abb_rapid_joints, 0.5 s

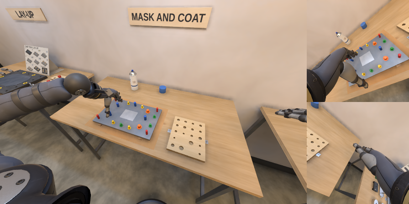R joints 94 86 -74 123 -101 77 -142, 460 -370 278, 0 0 -100, 100 0 0, 35, tips 68 95 78, 26 139 102, 4 150 105, -17 140 102, -37 117 92. L joints 64 87 -56 131 68 -70 47, 445 338 212, 0 0 -100, -100 0 0, 96, tips 15 12 123, 21 -105 125, 4 -106 125, -13 -106 122, -28 -104 102. Torso joints 735. Base. Head 18 41. Camera 130 26 594, 71 23 -66, 31 -95 0
T_ROB_R: MoveAbsJ [93.7,86.3,-74.2,122.8,-101.4,76.6,-142.4], vmax, fine, tool0;
T_ROB_R: g_MoveTo 34.7;
T_ROB_R: Set_thumb [68.3,95.1,78.3];
T_ROB_R: Set_index [26.3,139.3,102.1];
T_ROB_R: Set_middle [4.0,150.4,105.3];
T_ROB_R: Set_ring [-17.0,140.0,102.4];
T_ROB_R: Set_little [-36.9,117.4,92.1];
T_ROB_L: MoveAbsJ [63.7,86.9,-56.1,131.3,67.7,-70.2,47.5], vmax, fine, tool0;
T_ROB_L: g_MoveTo 96.0;
T_ROB_L: Set_thumb [14.6,11.9,123.0];
T_ROB_L: Set_index [20.7,-104.8,124.5];
T_ROB_L: Set_middle [4.4,-105.8,125.1];
T_ROB_L: Set_ring [-12.6,-106.4,122.0];
T_ROB_L: Set_little [-27.8,-104.1,102.2];
Set_torso [734.5];
Set_base [0.0,0.0,0.0];
Set_head [17.8,41.3];

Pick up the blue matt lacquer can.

T_ROB_R: g_MoveTo 0.0;
T_ROB_R: Set_thumb [35.9,58.7,88.1];
T_ROB_R: Set_index [17.6,50.3,125.2];
T_ROB_R: Set_middle [6.1,44.4,82.8];
T_ROB_R: Set_ring [-10.9,40.8,83.9];
T_ROB_R: Set_little [-25.3,46.1,89.9];
T_ROB_L: Set_thumb [14.6,12.1,123.4];
T_ROB_L: Set_index [20.6,-106.3,124.3];
T_ROB_L: Set_middle [4.5,-106.0,125.1];
T_ROB_L: Set_ring [-12.5,-106.7,121.9];
T_ROB_L: Set_little [-27.7,-104.2,102.1];
